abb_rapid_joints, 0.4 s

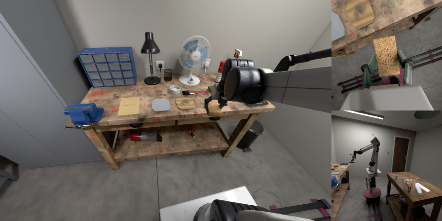R joints 20 -10 119 1 69 -2, 474 -159 183, 34 -11 -93, -31 -95 0, 60. Torso joints 279. Base. Head -12 42. Camera 62 183 582, 73 -16 -67, -21 -98 0
MoveAbsJ [20.1,-10.2,118.7,0.9,69.1,-2.0], vmax, fine, tool0;
g_MoveTo 60.4;
Set_torso [278.8];
Set_base [0.0,0.0,0.0];
Set_head [-12.1,42.0];

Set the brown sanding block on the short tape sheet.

MoveAbsJ [20.1,-10.2,118.7,0.9,69.1,-1.9], vmax, fine, tool0;
g_MoveTo 52.2;
Set_base [-0.1,4.4,4.7];
